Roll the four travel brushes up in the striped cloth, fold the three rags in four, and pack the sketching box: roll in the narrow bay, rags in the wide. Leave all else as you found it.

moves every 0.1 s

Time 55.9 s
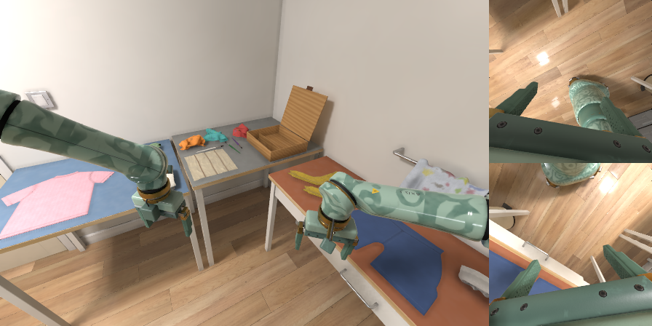C534 R552627327500600500403500523110e602552278 L448613335500600501597500476110e401514303 E514534

hold
E504511
E515536
E528568
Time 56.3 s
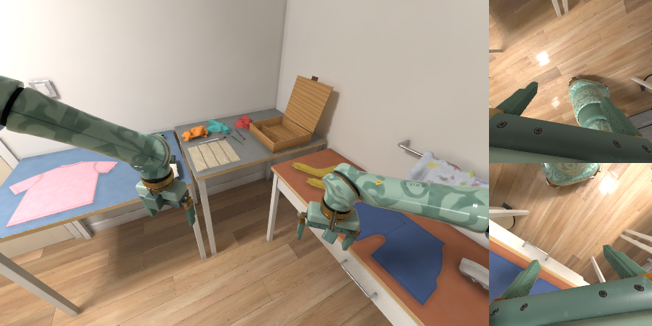C539 R555625326500600500404500526110e603550276 L451612337500600501596500473110e403513306 E516538

E539593
E541599
E534581
E520550
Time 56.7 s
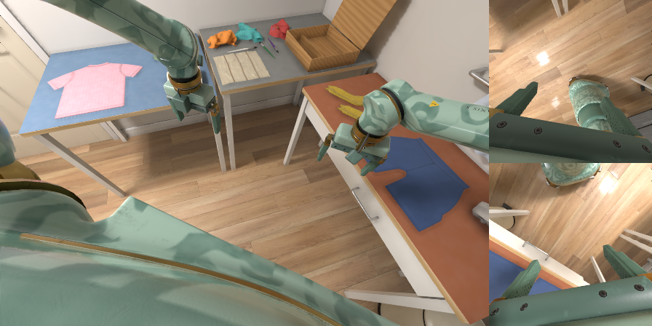C560 R569618321500600500409500541110e609543264 L469604348500600501591500458110e416505325 E525560

hold
hold
hold
hold
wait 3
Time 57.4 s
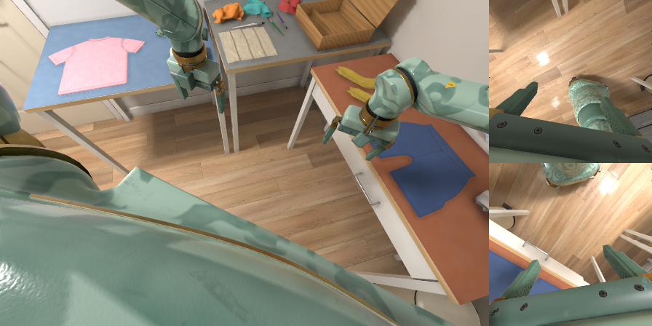C563 R571617320500600500410500543110e610542262 L471603349500600501590500457110e418504327 E526563

B501500502
B503500504
R500500500 L500500500 B506500507
R500500500 B508500509
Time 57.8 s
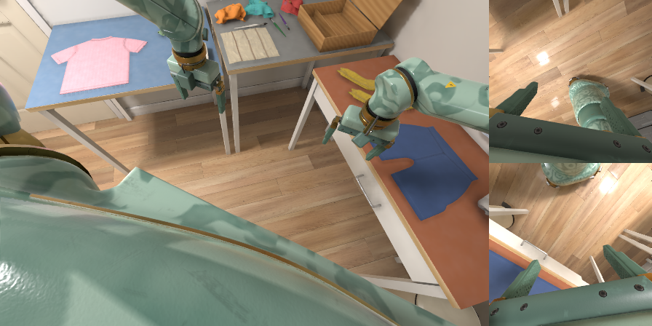C563 R571617320500600500410500543110e610542262 L471603350500600501590500457110e418504327 E526563

B510500512
B512500514
B514500517
B515500519
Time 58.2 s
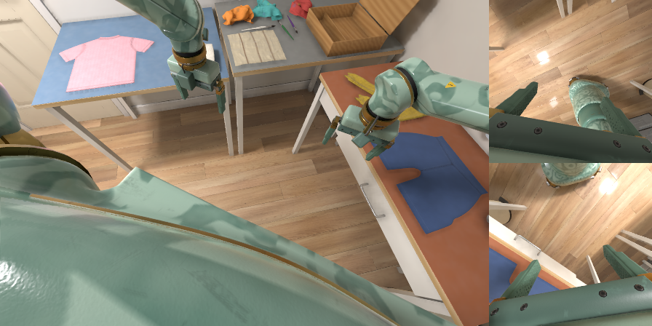C563 R571617320500600500410500543110e610542261 L471603350500600501590500457110e418504327 E526563

B517501522
B519501523
B521500525
B522500527
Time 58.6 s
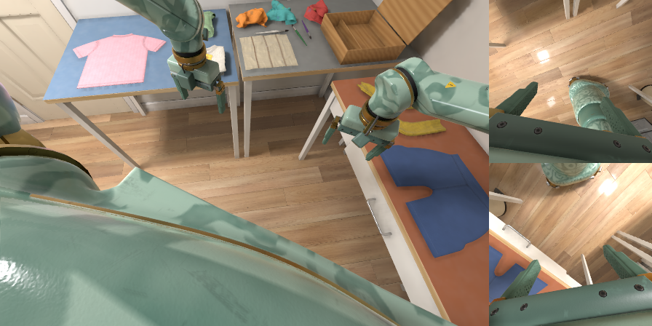C563 R571617320500600500410500543110e610542260 L471603349500600501590500457110e419504327 E526563

B523501529
B525501530
B526501531
B526501532
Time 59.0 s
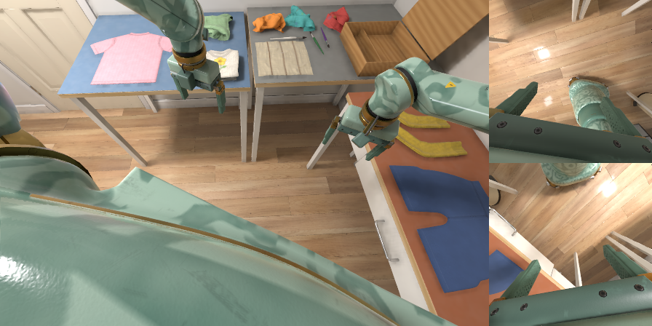C563 R571617320500600500410500543110e610542260 L471603349500600501590500457110e419504327 E526563

B527501533
B528500534
B529501535
B529501536
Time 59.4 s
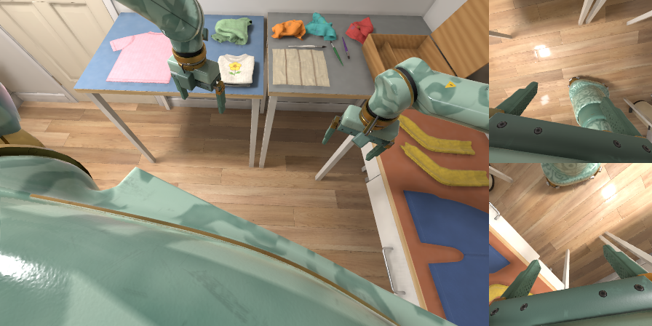C563 R571617320500600500410500543110e609542259 L471603350500600501590500457110e419504327 E526563

B529501536
B529501536
B529501536
B529501535
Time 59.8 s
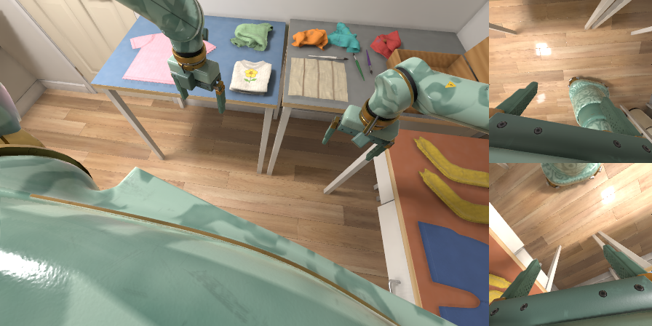C563 R571617320500600500410500543110e610542260 L471603349500600501590500457110e419504327 E526563

B528501534
B528501534
B527501533
B527501533
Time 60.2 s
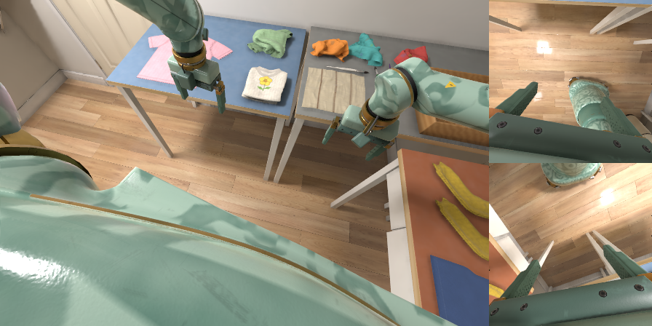C563 R571617320500600500410500543110e610542260 L471603349500600501590500457110e419504327 E526563

B526500532
B524500530
B523501528
B522501526
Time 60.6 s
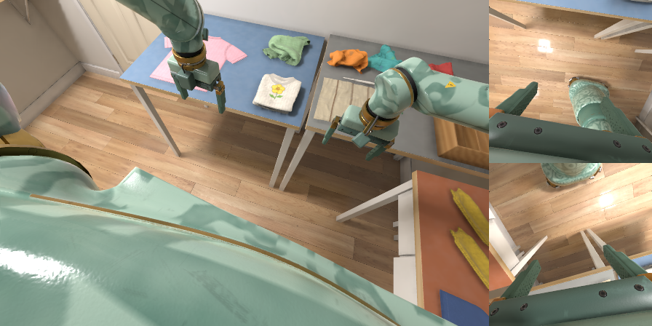C563 R571617320500600500410500543110e610542260 L471603349500600501590500457110e418504327 E526563

B520500524
B518500523
B517500521
B515500518
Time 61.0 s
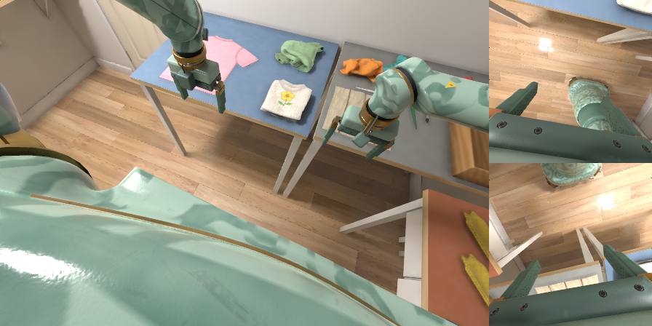C563 R571617320500600500410500543110e610542261 L471603349500600501590500457110e418504327 E526563

B513500516
B511501513
B509501511
B507500509
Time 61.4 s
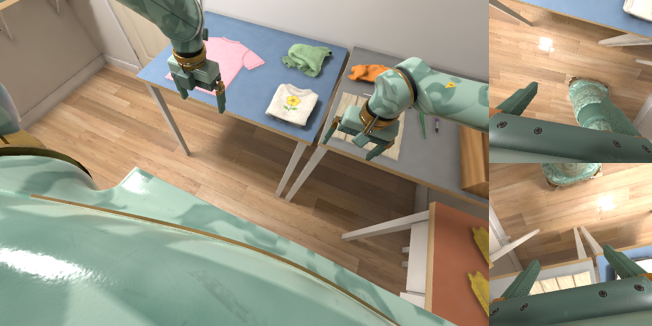C563 R571617320500600500410500543110e610542262 L471604349500600501590500457110e418504327 E526563

B505500507
hold
hold
hold
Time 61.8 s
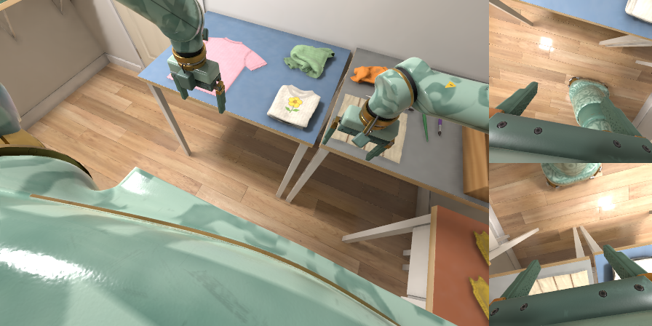C563 R571617320500600500410500543110e610542262 L471603349500600501590500457110e418504327 E526563

hold
hold
hold
E487494
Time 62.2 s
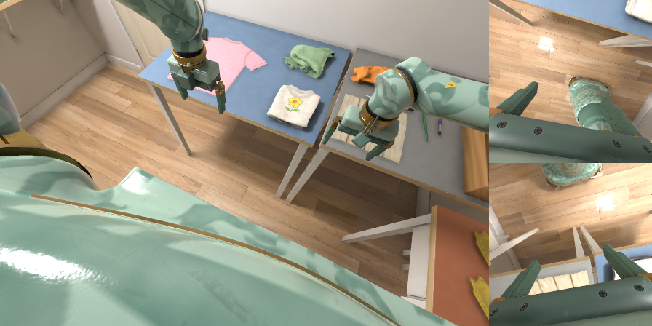C563 R571617320500600500410500543110e610542262 L471603349500600501590500457110e418504327 E526563

E459482
E425468
E396455
E381449
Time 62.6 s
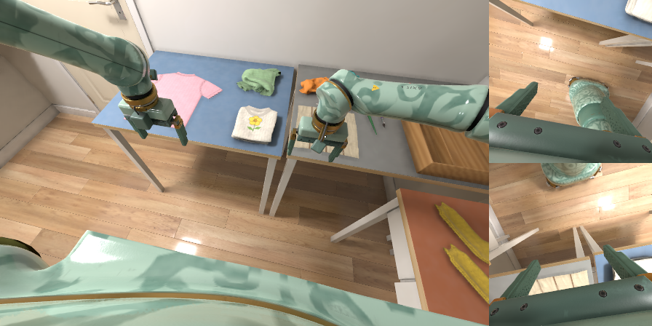C556 R542619335500600500401500514110e596544292 L438606334500600501599500486110e394507296 E508555

E385451
E407460
E442475
hold
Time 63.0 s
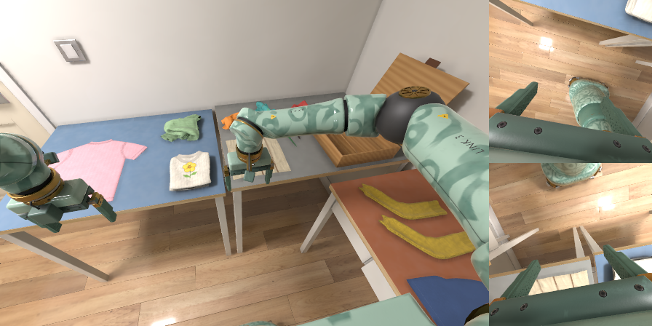C546 R501622342500600500403500476110e567547321 L405609302500600501597500523110e378510251 E487546

hold
hold
hold
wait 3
B501499500
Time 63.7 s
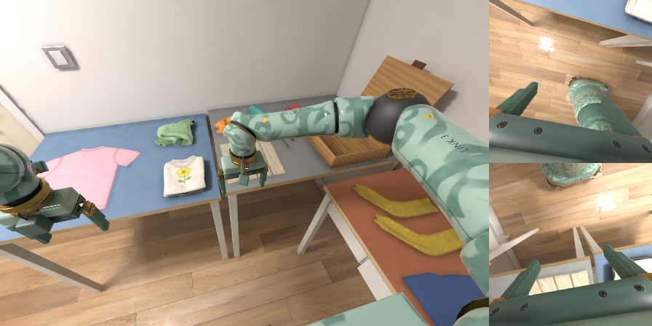C546 R499623341500600500403500474110e566547322 L403609300500600501597500525110e377510248 E486546

B503498500
B506496500
B508495500
B511494500
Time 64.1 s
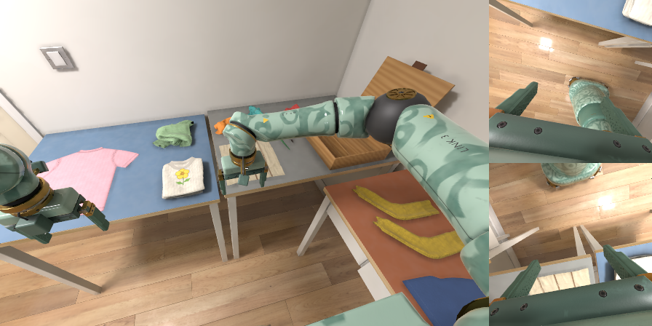C546 R498623341500600500403500474110e565547322 L403609300500600501597500525110e377510248 E486546

B513492500
B515491500
B516489500
B518488499
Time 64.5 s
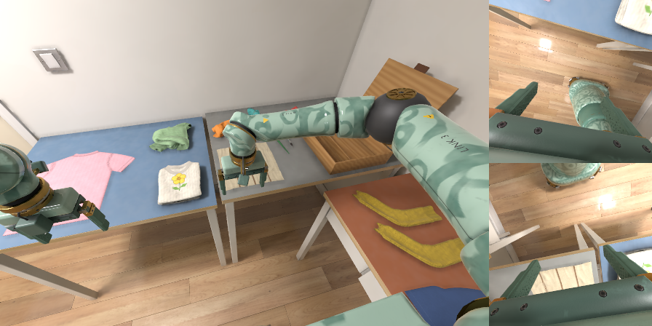C546 R499623341500600500403500474110e565547321 L403609300500600501597500525110e377510247 E486546

B520487499
B522487500
B524485500
B525484500
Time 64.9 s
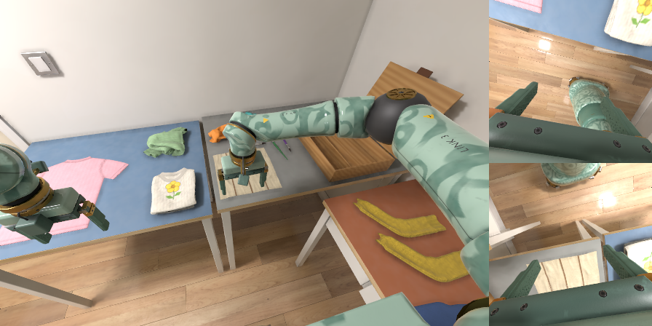C546 R499623341500600500403500474110e565547321 L404609300500600501597500525110e377510247 E486546

B525484500
B527483500
B528483499
B528482499
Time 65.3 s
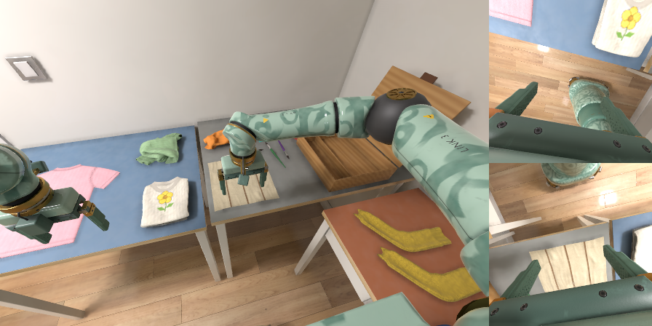C546 R498623341500600500403500474110e565547321 L403609300500600501597500525110e377510247 E486546

B528482500
B529481500
B529482500
B529482499
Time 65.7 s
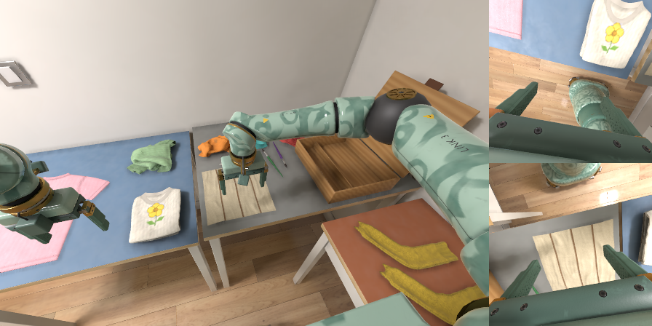C546 R498623341500600500403500474110e565547321 L403609300500600501597500525110e377510247 E486546

B529482499
B528482500
B527483500
B526484500
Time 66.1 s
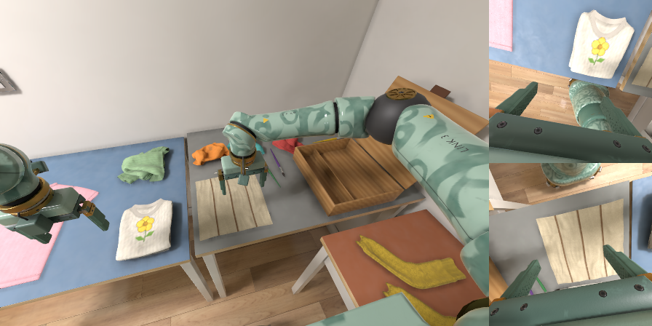C546 R498623341500600500403500474110e565547321 L403609300500600501597500525110e377510247 E486546

B525484499
B524485500
B523486500
B521487500
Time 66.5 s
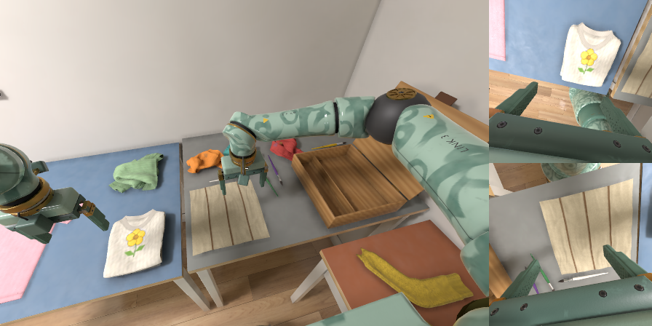C546 R498623341500600500403500474110e565547321 L403609300500600501597500525110e377510247 E486546

B519487499
B517489500
B515490500
B513492500
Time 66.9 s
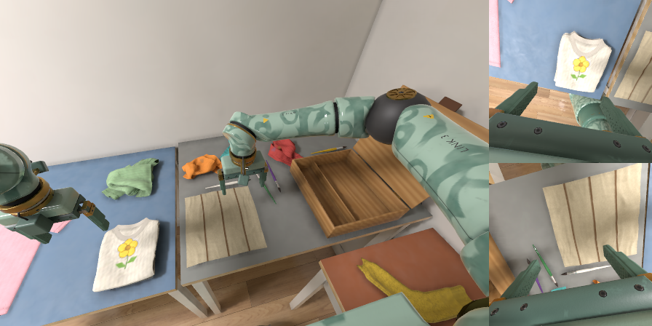C546 R499623341500600500403500474110e565547322 L403609300500600501597500525110e377510248 E486546

B512493500
B509494500
B507495500
B504497499
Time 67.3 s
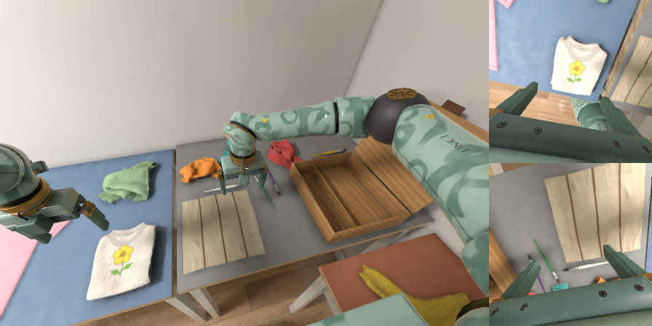C546 R498623341500600500403500474110e565547322 L403609300500600501597500525110e377510248 E486546

hold
hold
hold
hold
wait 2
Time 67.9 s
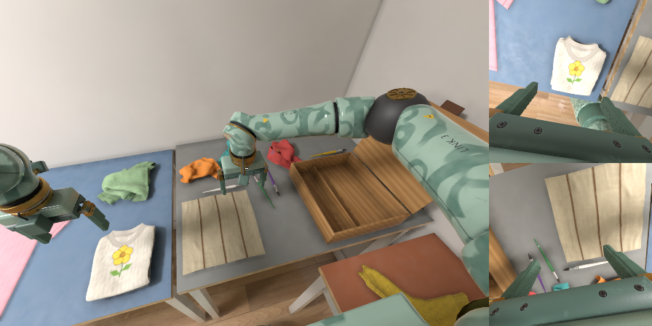C546 R498623341500600500403500474110e566547322 L403609300500600501597500525110e377510248 E486546

L500499499
R500499499e501501501 Le500501498
Re501501502
R500499500e502504502 L500499500e499505496
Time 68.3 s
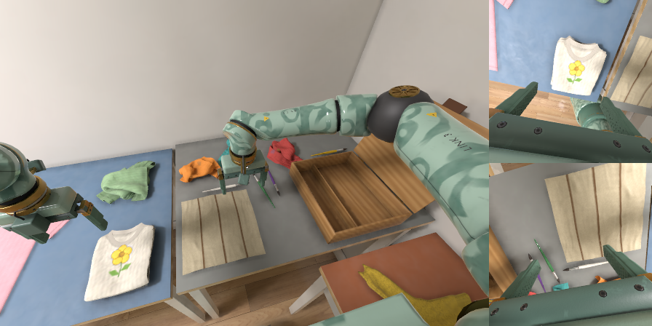C546 R499621341500600500403500474110e566546322 L403607299500600501597500525110e377509247 E486546

Re502505502 Le499505496
Re503506503 Le499506495
R500498500e503505504 Le499507494
Re503506504 Le498509494
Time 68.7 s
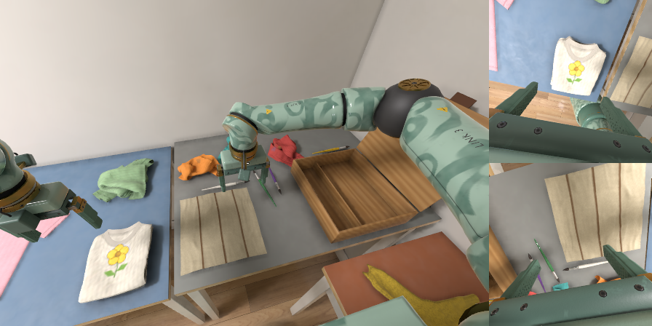C546 R499615339500600500403500474110e567542322 L404601297500600501597500525110e377505244 E486546

Re503507504 Le498510493
Re503508505 Le499510493
Re503509505 L500499500e499512493
Re503510505 Le499512493
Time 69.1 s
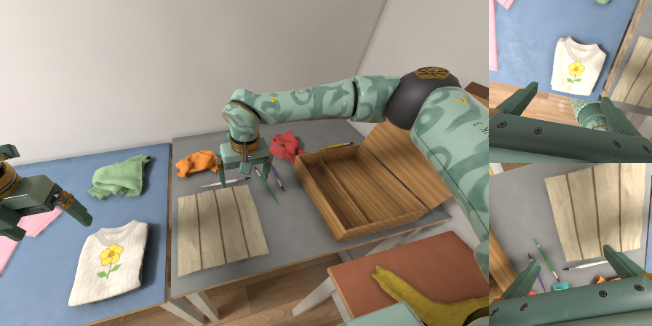C546 R500606336500600500403500474110e569538321 L405593295500600501597500525110e377502238 E486546

Re503509505 Le499512493
Re503509505 Le499513493
R500498500e503509505 Le500513493
R500499500e502510505 Le500514493
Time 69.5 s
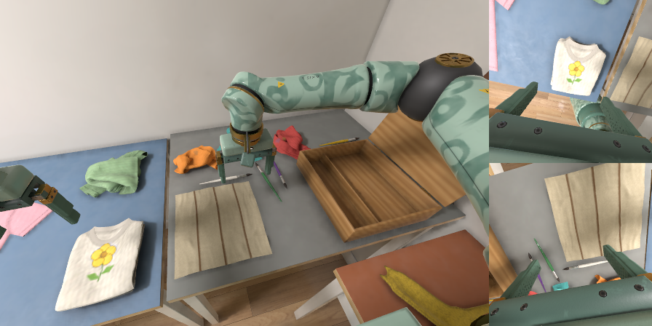C546 R501597333500600500403500474110e572532319 L406584291500600501597500525110e378498231 E486546

Re502511505 Le500514493
Re502511505 Le500514494
R500499500e502510505 Le500514495
Re501509505 Le501514495
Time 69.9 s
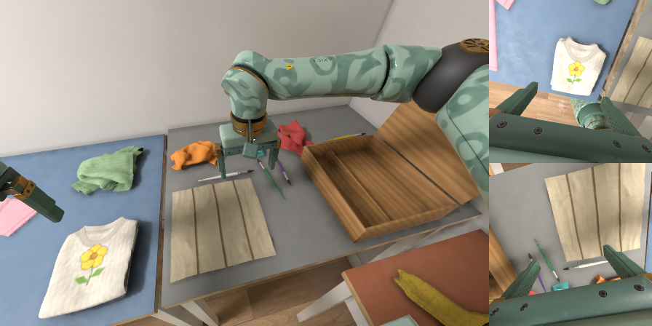C546 R502588329500600500403500474110e573528318 L406574287500600501597500525110e379495225 E486546

Re501510505 Le501515495
Re501511505 Le501515495
R500500500e501511505 Le501515496
Re501510505 L501500500e501515496
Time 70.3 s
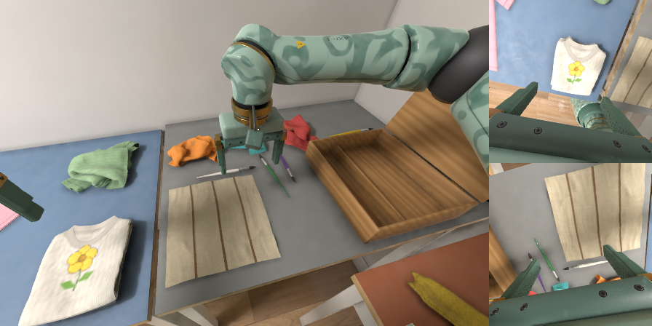C546 R503579325500600500403500474110e575523316 L408565283500600501597500525110e380492218 E486546

Re500509505 Le502514497
Re500508504 L500500500e502511498
Re500506503 Le501508498
R500500499e500505502 L500500499e500506499
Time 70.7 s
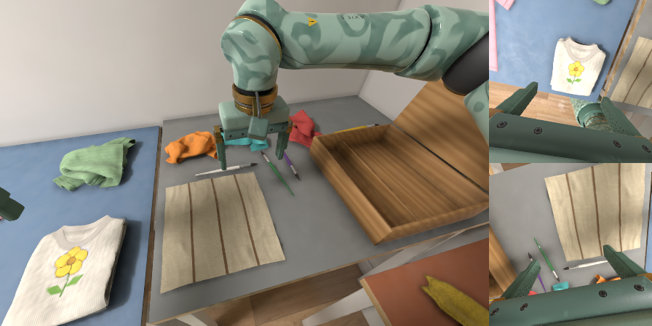C546 R504573321500600500403500474110e576520314 L409559280500600501597500525110e381491213 E486546

Re500504502 Le500505500
R500501500 L500501500
L500501500
hold
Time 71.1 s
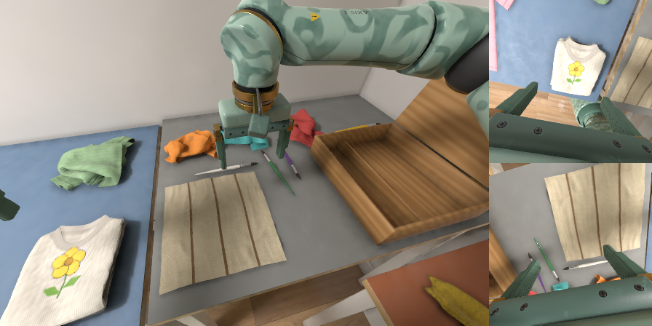C546 R504572321500600500403500474110e576520314 L409558279500600501597500525110e381491213 E486546

hold
hold
R506508508500499500488
R512515516500497500477
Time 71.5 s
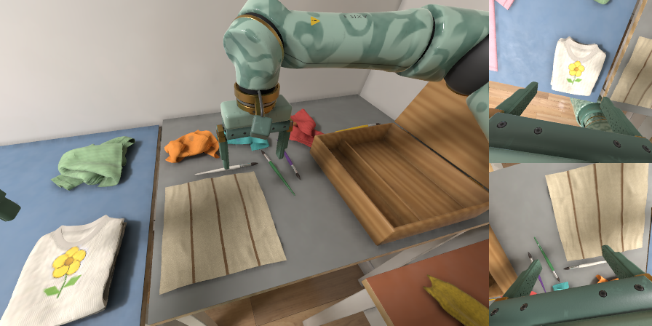C546 R505574323500600500404500473090e577520314 L409558279500600501597500525110e382491213 E486546

R515519520500496500500
R514518519500496500488
R514518519500497500500
R514518519501497500488
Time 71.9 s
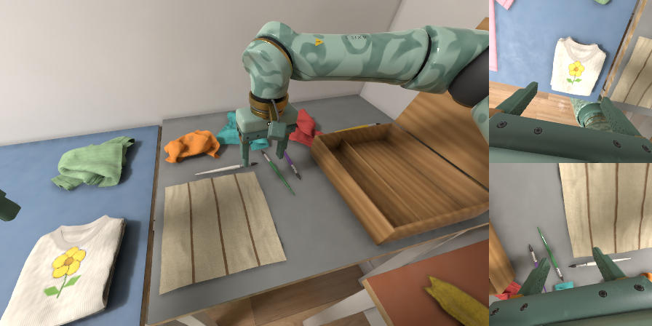C546 R511581331500600499405500468063e581524314 L409558279500600501597500525110e381491213 E486546

R515519519501497500500
R515518519500496500489
R515518519500496500500
R514518520500496500488
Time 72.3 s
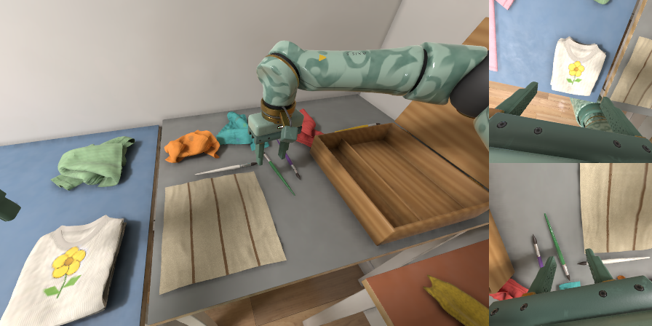C546 R517589339500600500407500463040e584528313 L409558279500600501597500525110e381491213 E486546

R514518519500497500500
R513516518501497500500
R509511511
hold
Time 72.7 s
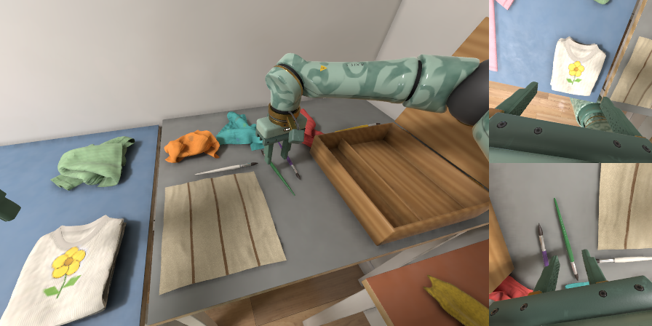C546 R521595346500600500408500460040e586532313 L409558279500600501597500525110e381491213 E486546

R501500500500500500500
hold
hold
R500506499500500500497
R501513499
